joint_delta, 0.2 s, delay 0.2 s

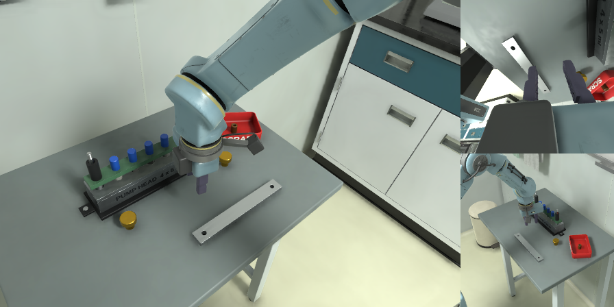R joints -4 44 10 98 -23 45 -68, 588 103 86, 0 0 -100, 97 -23 0, 38. Torso joints 529. Camera 297 335 527, 50 -52 -69, -65 -75 8

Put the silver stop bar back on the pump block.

R575489517636473361421500
